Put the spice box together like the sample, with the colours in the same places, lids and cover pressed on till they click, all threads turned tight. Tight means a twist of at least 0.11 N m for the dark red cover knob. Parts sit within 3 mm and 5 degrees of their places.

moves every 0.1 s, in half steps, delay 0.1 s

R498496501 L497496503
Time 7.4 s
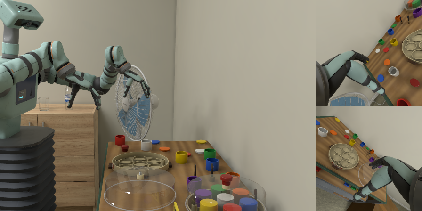C510 R437553548500600500600500493080t513490603i518589604m503590605e371533492 L476558635500600500400500507080t513510603i518411604m503411605e428554694

B503498501
L498498501 B510491505
B520483510
B529475514
B537469517
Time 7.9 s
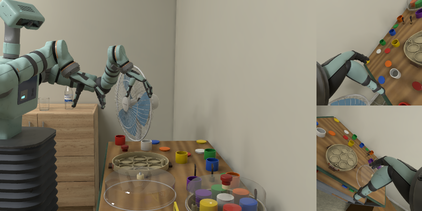C510 R445553544500600500600500496080t513490603i518589604m503590605e383533486 L482557632500600500400500504080t513510603i518411604m503411605e434554689

B543464520
B546462522
B547461522
B546462522
B542466520
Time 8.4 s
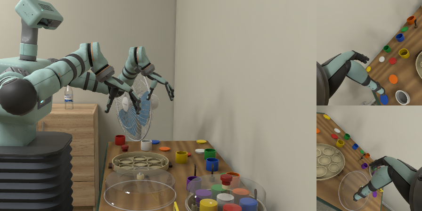C510 R477554530500600500600500504080t513490603i518589604m503590605e418533468 L507558621500600500400500496080t513510603i518411604m503410605e452554675

R495496505 B535471517
B528476513
B519484509
B509492505
hold
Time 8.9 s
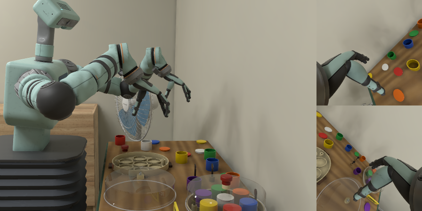C510 R494554524500600500600500509080t513490603i518589604m503590605e437533460 L520558616499600501400500491080t513510603i518411604m503410605e462554669

hold
hold
hold
hold
hold
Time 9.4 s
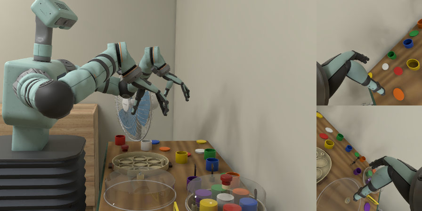C510 R494554525500600500600500509080t513490603i518589604m503590605e438533460 L519558617500600500400500491080t513510603i518411604m503410605e462554668

hold
hold
hold
hold
L499500496500502500500
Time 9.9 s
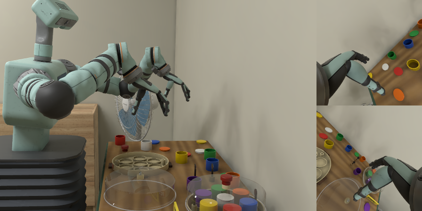C510 R493553525500600500600500509080t513490603i518589604m503590605e438533460 L519558617500600500400500491080t513510603i518411604m503411605e462554668

L497504481499506502500e505488497
L497512458501510504500e509470496
L495520441500516506500e512454493
L497530433500520506500e512442495
L504540439500518506500e512430493
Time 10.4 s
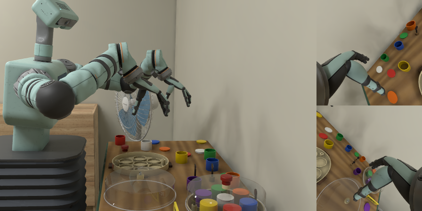C510 R494553525500600500600500509080t513490603i518589604m503590605e438533460 L519563604495600502400495503080t513510603i518411604m503410605e465544666

L513544458500514506500e510422492
L526542482498510501500e502420499
L538532506497506497500e498424499
L543518524496502493500e494428500
L543506532496500491500e494444498
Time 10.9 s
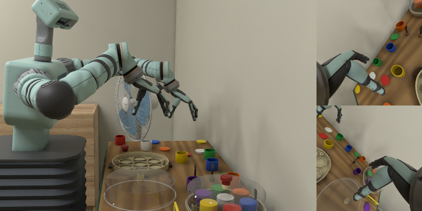C510 R494554525500600500600500509080t513490603i518589604m503590605e438533460 L526574599494600502401494511080t513510603i518411604m503410605e466527665

L537496533496500491500e494460500
L522494525e496476501
L509494513499500498500e499488498
L501496504
hold
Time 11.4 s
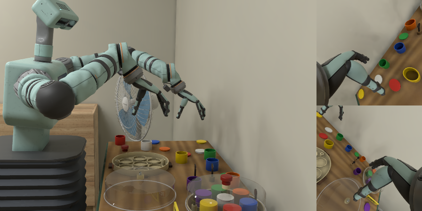C510 R494553525500600500600500509080t513490603i518589604m503590605e438533460 L533574605499600500401499511080t513510603i518411604m503410605e464516666

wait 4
L495494503
hold
hold
hold
L515512498t500497501i500503501m500504500
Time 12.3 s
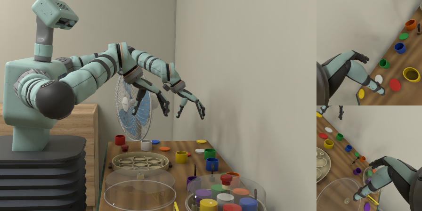C510 R494553525500600500600500509080t513490603i518589604m503590605e438533460 L533573605500600500401500511080t513510603i518411604m503411605e464516666

L536530491t500491501i500509501m500509500
L556548486499498498500t500495501i500505501m500502500
L571562482t500476503i500515503m500509501
L569572481t500497500i500502500m500503500
L558576485t500498499i500502499m500504499
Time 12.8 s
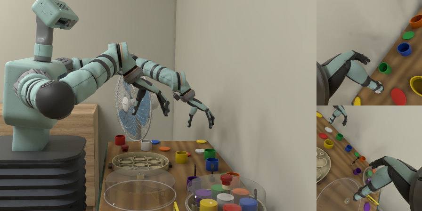C510 R494553525500600500600500509080t513490603i518589604m503590605e438533460 L547586601499600500401499510065t513497606i518422607m503418606e469531650

L535566493i500497498m500502499
L515550500t500500499i500499500m500502500
L502526501t500502500i500500499
L498506501t500501500i500501500
hold
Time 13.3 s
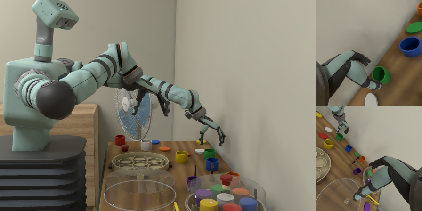C510 R494553525500600500600500509080t513490603i518589604m503590605e438533460 L555600599500600500401500510064t513499605i518422606m504422605e468541640

Lm500499500
L496498501t500498500i500503500m500503500
L494508500t500495500i500505500m500505500
L492518498
L494524498t500495500i500505500m500505500
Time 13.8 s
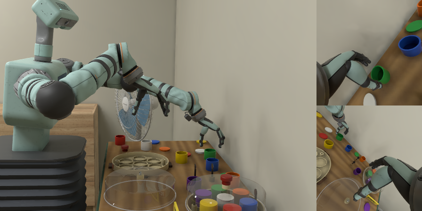C510 R494553525500600500600500509080t513490603i518589604m503590605e438533460 L555602599500600500400500510059t513497605i518425605m504425605e468542639

L496524501t500495500i500505500m500505500
L495518503t500495500m500505500
L497512503t500496500i500505500m500505500
L495504503t500496500i500505500m500505500
Lt500496500i500505500m500505500
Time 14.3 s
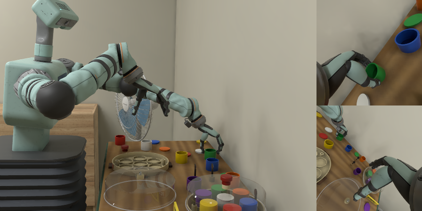C510 R494553525500600500600500509080t513490603i518589604m503590605e438533460 L555608599500600500400500510045t513491605i518432605m504433605e467546636

Lt499500500i500502500m500505500
Lt500499500m500501500
Lt500492499i500504499m500501499
L496492501t501485498i500508499m500503499
L494476500t501482497i500510498m500505498
L485456500500502500500
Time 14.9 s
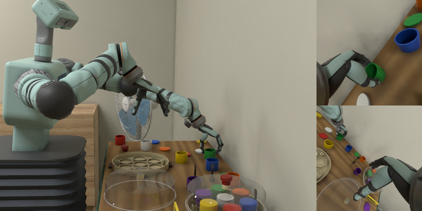C510 R494553525500600500600500509080t513490603i518589604m503590605e438533460 L555607599500600500400500510042t513489604i518434605m504434605e468545637

L465444501500506500500t501483497i499512498m500507498e509448558
L442442499500512500500t501483498m500507499e504438576
L422450496500516500500e498444576
L409464492499518502500e491454570
L401476492499518502500
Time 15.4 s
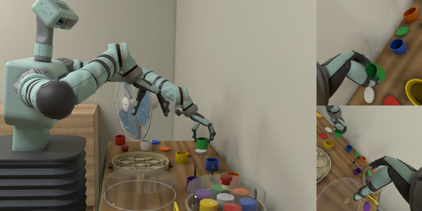C510 R494553525500600500600500509080t513490603i518589604m503590605e438533460 L541594597502600500402501520041t513489604i518435605m503435605e468530657

L399484491499520502500
L399490489499522502500
L399496489499522502500
L399500489499522502500
L399502489499522504500e489490526
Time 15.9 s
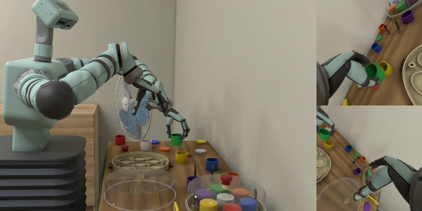C510 R494553525500600500600500509080t513490603i518589604m503590605e438533460 L517592595502600500407502536041t513489605i518435605m503435605e465525668

L399506491501520502500
L401510490501518502500
L408520490499516502500
L419528493499514502500
L445532496499510502500
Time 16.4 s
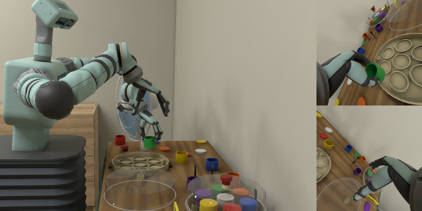C510 R494553525500600500600500509080t513490603i518589604m503590605e438533460 L488595591501600500416501554041t513489605i518435605m503435605e462527674

L471532499
L487520501499502502500
L496504501
hold
hold
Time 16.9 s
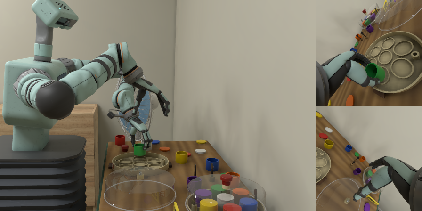C510 R494553525500600500600500509080t513490603i518589604m503590605e438533460 L483601591500600500418500557041t513489605i518435605m503435605e463531674

L498506499
L499516498
L501520498
L500520500
L498516501
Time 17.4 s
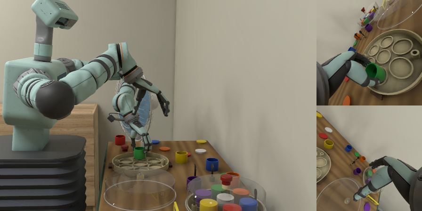C510 R494553525500600500600500509080t513490603i518589604m503590605e438533460 L483605590500600500418500557041t513489605i518435605m503435605e463534673

L497508503501500498500
L497502503
L498500501
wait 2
Rt500502501i500498501m500497500 Lt500487498i500508499m501505499
Rt500508501i500492501m500492500 L498502501t500495500i500503500m500502500
Rt500507502i500493502m500499500 L498500501t500501500i500499500m500499500
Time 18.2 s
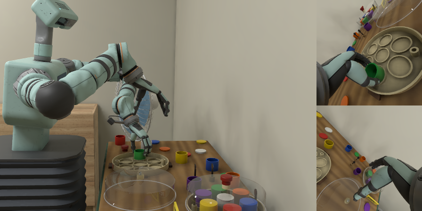C510 R494553525500600500600500509080t513491604i518588605m503588605e438533460 L483607590501600500418500557041t513489604i518435605m503435605e463536673

Rt500524503i499485502m500491500 Lt500501500
Rt500504500i500498500m500497500 L498498501t500502500i500498500m500498500
Ri500499499m500495500 L498496501t500502500i500498500m500497500
Ri500503499m500497500 L498490501t500505500i500494500m500493500
Rt500507500i500494500m500494500 L498486501t500510500i500489500m500488500
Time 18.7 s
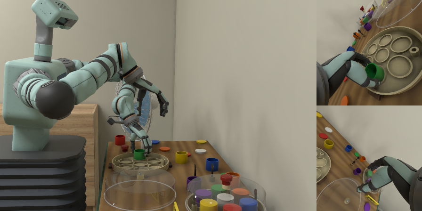C510 R494553525500600500600500509063t513504606i517578606m503581605e438533460 L483607590501600500418500557046t513492605i518433605m503433605e463536673

Rt501530498i500480500m500487499 L498482501t500510500i500488500m500488500e502480499
Rt500504500i500498500m500498500 L499476504t500507500
Rt500491499i500506499m500504500 L511468507500498500500
R497498505m500507500 L524462513500496500500
R496506524500498500500m500504500 L547470525500494500500
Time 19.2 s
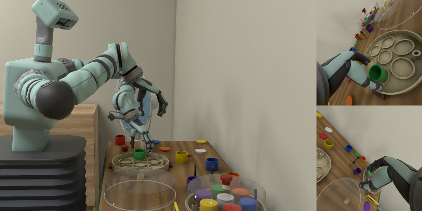C510 R494553525500600500600500509049t513512605i517572606m503575605e438533460 L484602590501600500417501556070t512502605i518420605m503420605e463531674

R496514546500494500500 L573478536500490500500
R495524571500490500500 L584488543500486500500
R494532590500486500500 L587496544500484500500
R493534595500482500500e571546559 L587500544500482500500
R492536597500480500500 L587504544499482498500
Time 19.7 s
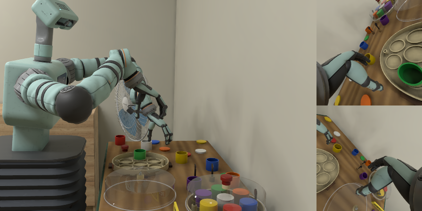C510 R493561542500600500598501518065t513500605i517578605m503579605e454541471 L506598601499600500411499546070t512502605i518420605m503420605e461527677

R490536597501478498500 L586506542499482498500
R490536597501476498500 L584508541501480498500e510510480
R492536597502476501500 L584508541501482498500
R493536595502474501500e535558578 L586508542501484498500
R493536595502474499500e526560580 L584514541501484498500
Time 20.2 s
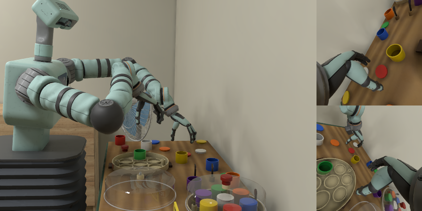C510 R491571569500600499592501539065t513500605i517578605m503579605e468553492 L531600613500600500404500530070t512502605i518420605m503420605e464531672

R493536595502474499500e518554579 L578518540501486498500
R493536595502474501500e512548580 L558520530501490498500
R493536595502476501500e506546578 L533522517
R491536595501476498500e502542577 L513514506502498499500
R493536594501476498500
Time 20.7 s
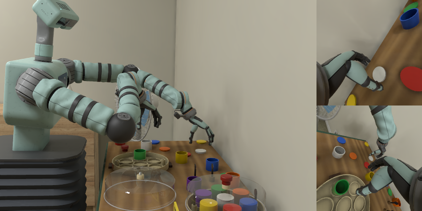C510 R490582596500600499580501560065t513500605i517578605m503579605e472565514 L548606621500600500402500521070t512502605i518420605m503420605e466538664

R493536594502478501500
R493538594502478501500
R496542590502480499500
R496544584502484499500
R496540561502490499500
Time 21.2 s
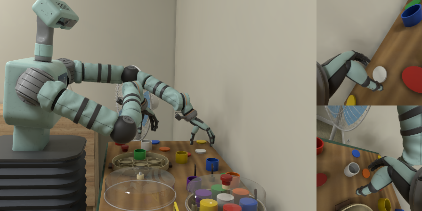C510 R488594622500600499566501575065t513500605i517578605m503579605e470570535 L548606621500600500402500520070t512502605i518420605m503420605e466538664

R498532537502494499500
R500518515
hold
R499498496502500501500
hold
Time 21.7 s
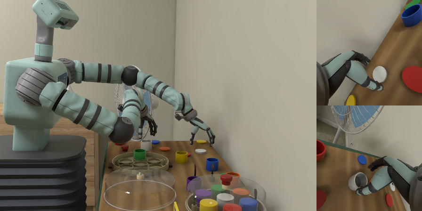C510 R488600630500600499563500578065t513500605i517578605m503579605e468572539 L548606621500600500402500520070t512502605i518420605m503420605e466538664

hold
hold
hold
R497494497 L497496497
hold
hold
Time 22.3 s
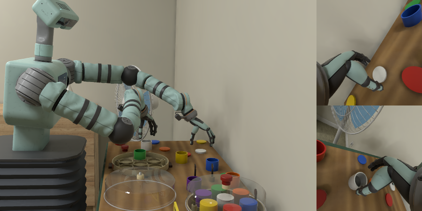C510 R488600629500600500563500578065t513500605i517578605m503579605e468572539 L548606621500600500402500520070t512502605i518420605m503420605e466538664

hold
R499508498t500504500i500495500m500495500
R499520498
R499524498t500504500i500495500m500495500
R496524499t500504500i500495500m500495500
R496520499t500504500i500495500m500495500
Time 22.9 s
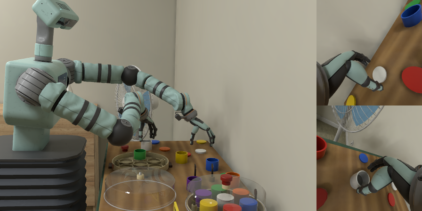C510 R488604629500600500563500578058t513503605i517574605m503574605e467574538 L548606621500600500402500520070t512502605i518420605m503420605e466538664

R499514498t500504500i500495500m500495500
R499506498t500504500i500495500m500495500
Rt500504500i500495500m500495500
Rt500504500i500495500m500495500
Rt500499500i501500500m500495500
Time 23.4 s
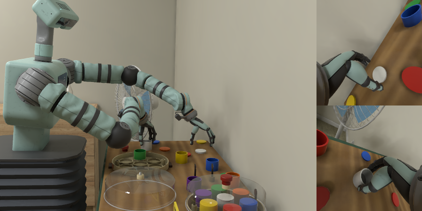C510 R488608629500600500563500578045t513509605i517566605m504566605e466576538 L548606621500600500402500520070t512502605i518420605m503420605e466538664

Ri500501500m500495500
R499494498t500506500i500497500m500499500
R498476493t500514499i500492499m500498499
R496456482t501520497i500488498m500497498
R494446453i500490498m500495498
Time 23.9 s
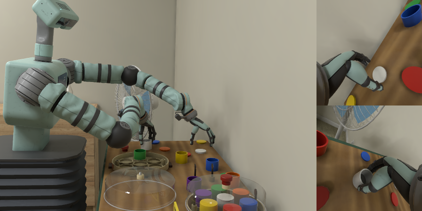C510 R488605628500600500563500578042t513510605i518565605m503565606e467574537 L548606621500600500402500520070t512502605i518420605m503420605e466538664

R494444424t501518497i499488498m500493498 L497496497
R492452407
R492460398
R491468394
R491474394
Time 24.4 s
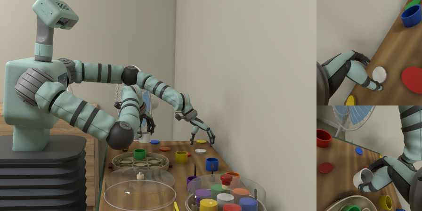C510 R487592606501600501563499578041t513511604i517565605m503564605e468571513 L548606620500600500402500520070t512502605i518420605m503420605e466538664

R491486394e473494400
R491498396e460500402
R491518411e453510415
R492538430
R495546457
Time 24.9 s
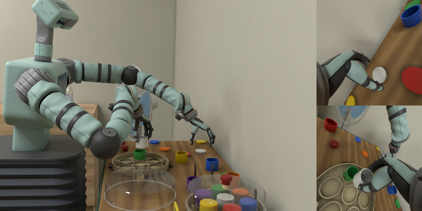C510 R485593579500600501563499578041t513511604i517565605m503564605e457572489 L548606620500600500402500520070t512502605i518420605m503420605e466538664

R498544483
R499528498
hold
hold
R496496499500498500500
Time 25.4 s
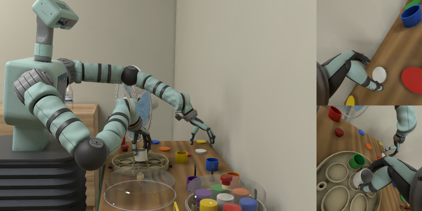C510 R485601575500600500563500578041t513511604i517565605m503564605e453575487 L548606620500600500402500520070t512502605i518420605m503420605e466538664

hold
hold
hold
hold
R499496504
hold
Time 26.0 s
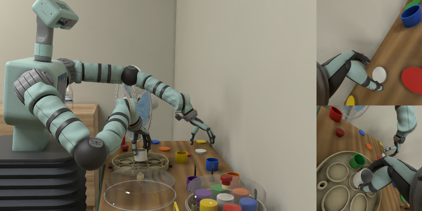C510 R484601575500600500562500578041t513511604i517565605m503564605e453575487 L548606620500600501402500520070t512502605i518420605m503420605e466538664

hold
hold
R498508499501500502500
R499518498505500505500
R499520498505500505500
R498520499503502505500
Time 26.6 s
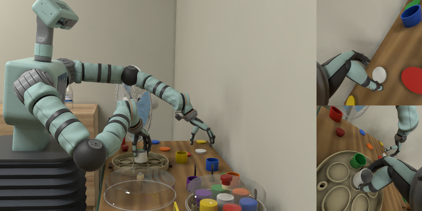C510 R484604575497600502562500578041t513511604i517565605m503564605e451577486 L548606620500600500402500520070t512502605i518420605m503420605e466538664

R498514501
R498510501
hold
hold
hold
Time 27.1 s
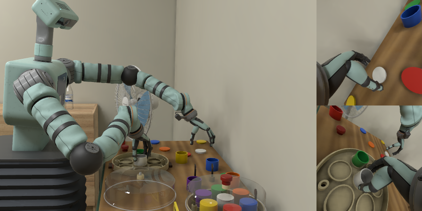C510 R484607575496600503563500578041t513511604i517565605m503564605e450579486 L548606620500600501402500520070t512502605i518420605m503420605e466538664

L498510501
L498522501
L498526501
L496526501
L498520499
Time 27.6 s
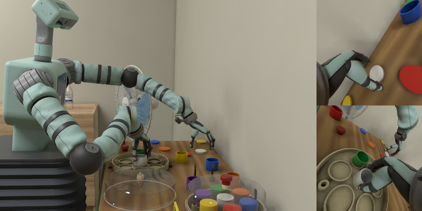C510 R484607575496600503563500578041t513511604i517565605m503564605e450579486 L548612620500600500402500520070t512502605i518420605m503420605e466542663

L498516499
hold
hold
Lm501500501
hold
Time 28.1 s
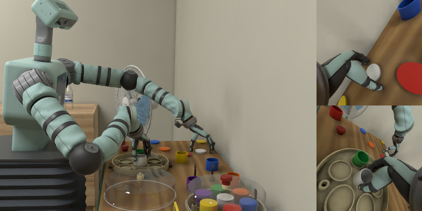C510 R484607575496600503563500578041t513510604i517565605m503564605e450579486 L548614620501600501402501520070t513502605i518420605m503420605e466544662

Rt500513499i500491499m501495500 Lt500498500i500503500m501504501
R500502500t500504500i500497500m500498500 L496500501t500496500i500506500m501506500
Rt500499500i500501500m500501500 L496498501
Rt500499500i500502500m500502500 Lt500496500i500506500
Rt500499500i500502500m500502500 Lt500496500i500506500m500506500
R498496501t500498500i500502500m500503500 Lt500495500i500506500
R498492501t500495500i500506500m500507500 Li500506500m500505500
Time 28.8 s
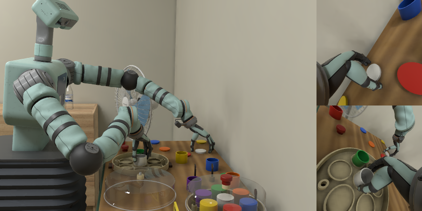C510 R485608575496600503563500578045t513508605i518567605m503566605e450579486 L548614620501600500402500520060t513498605i518427605m504424605e466543662

R498490501t500490500i500511500m500512500 L496498501t500495500i500506500m500505500
R498486499t500493500i500510500 Lt500495500m500505500
R498482499m500507500 Lt500495500i500505500m500505500
R500476500 Lt500495500i500505500m500505500
R515468500i500501500 Lt500495500i500505500m500505500
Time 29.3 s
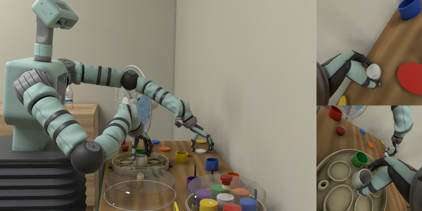C510 R485605575496600503563500578065t513500605i518578605m503577605e451577486 L548614620500600500402500520050t513493605i518431605m504430605e466543662

R535466499500504500500 Lt500495500i500505500m500504500
R565472497501510498500e524486517 Lt501500500i500505500m500504500
R590480495499514498500e526488526 L496496501m500499500
R602488492499518498500e529486531 L492478498t500495500i500503500m500501500
R603492493499520498500e528488534 L485460494500502500500t500488499i500504499m500502499
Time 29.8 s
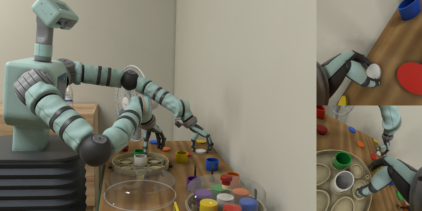C510 R502598574496600503569500573066t513500605i518578605m503578605e459571491 L548613620500600500402500520045t513492605i518435605m504435605e466542663

R602496492497520497500 L465450478500506500500t500483498i500507499m500504499
R602498492497522495500 L444448462498512499500t501485498
R603498493497522495500 L428458452500516500500t501485498i499510498m500506499
R603498493497522495500 L419468445500518500500t501486498e496466514
R603500493497520495500 L419476441499518502500
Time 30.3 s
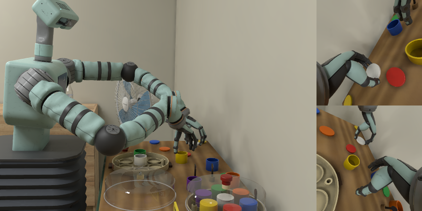C510 R531598571498600501582501558066t513500605i518578605m503578605e467567503 L535602611501600500405501530041t513489604i518435605m503435605e464531670

R598502491497516495500 L417484440499520502500
R576508494499512498500 L417488440499522502500
R551512497499508498500 L417490440499522502500
R523506498 L415492440499522502500
L415492440499520502500
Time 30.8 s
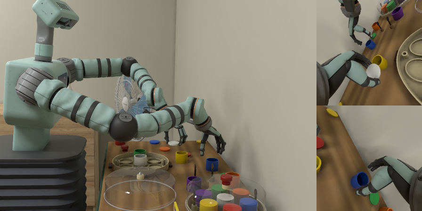C510 R552600570499600500588501548066t513500605i518578605m503578605e473562515 L513599595501600500412501548041t513489604i518435605m503435605e464528670

R496498499 L415492440500520500500e509494475
L417492440500518500500
L420494443499516502500
L427496449499514502500
L448506463
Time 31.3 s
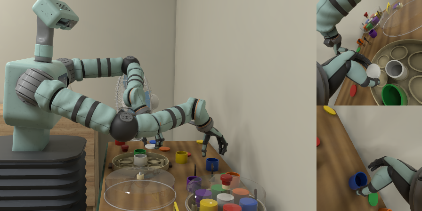C510 R552600570500600500588500548066t513500605i518578605m503578605e473563515 L490597578501600500422501562041t513489604i518435605m503435605e467527662

L468514479500504500500
L484510491
hold
hold
hold
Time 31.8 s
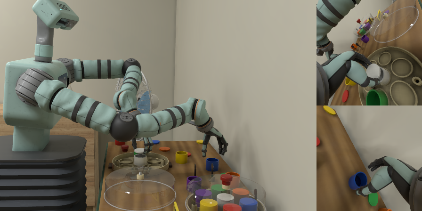C510 R552600570500600500588500548066t513500605i518578605m503578605e473563515 L484600574501600500424500564041t513489604i518435605m503435605e468530659

hold
L499498502
hold
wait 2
L495504503
L493510502
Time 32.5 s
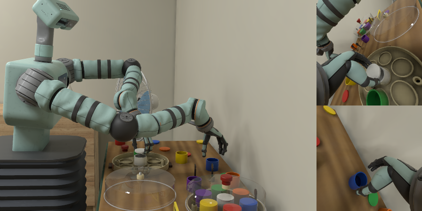C510 R552600570500600500588500548066t513500605i518578605m503578605e473563515 L485600574501600500423500564041t513489604i518435605m503435605e468530659

L494514500
L496514501
L498510501
L498506499
L498502499
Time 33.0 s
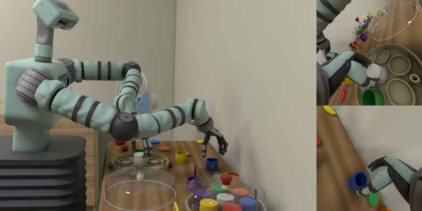C510 R552600570500600500588500548066t513500605i518578605m503578605e473563515 L484604574501600500423500564041t513489604i518435605m503435605e468533659

hold
hold
R498506499t500505500i500496500m500495500 Lt500493500i500504500m500503500
R498516499 L498500501t499500500i500501500m500501500
R498522501i500496500m500495500 Lt500501500i500499500m500499500
R498522501t500505500i500496500m500495500 Lt500501500i500498500m500498500
